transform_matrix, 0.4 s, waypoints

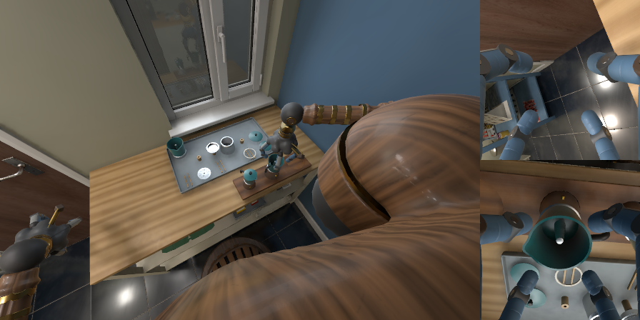R 407 -420 183, 0 0 -100, 66 75 0, 90, tips 0 -55 179, 55 0 178, 0 55 179, -55 0 179. L 560 577 155, 59 40 -70, 28 -92 -29, 90, tips 0 55 179, 54 0 179, 0 -55 179, -54 0 179. Base. Head -29 57. Camera 95 -34 858, 48 -26 -83, -48 -88 0
right matrix: -0.751 0.660 0.001 0.407 0.660 0.751 -0.001 -0.420 -0.001 0.000 -1.000 0.183; gripper: 0.090; thumb: 0.000 -0.055 0.179; index: 0.055 0.000 0.178; middle: 0.000 0.055 0.179; ring: -0.055 0.000 0.179
left matrix: 0.761 0.279 0.586 0.560 0.027 -0.916 0.400 0.577 0.648 -0.289 -0.705 0.155; gripper: 0.090; thumb: 0.000 0.055 0.179; index: 0.054 0.000 0.179; middle: 0.000 -0.055 0.179; ring: -0.054 0.000 0.179
base: 0.000 0.000 0.000
head: -0.500 0.986

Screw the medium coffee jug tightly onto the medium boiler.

right matrix: -0.996 -0.087 0.001 0.407 -0.087 0.996 -0.001 -0.421 -0.001 -0.001 -1.000 0.183; thumb: 0.000 -0.055 0.178; index: 0.056 0.000 0.178; middle: 0.000 0.055 0.178
left matrix: 0.762 0.278 0.585 0.560 0.028 -0.916 0.400 0.577 0.647 -0.288 -0.706 0.154; index: 0.054 0.000 0.178; middle: 0.000 -0.054 0.179; ring: -0.054 0.000 0.178
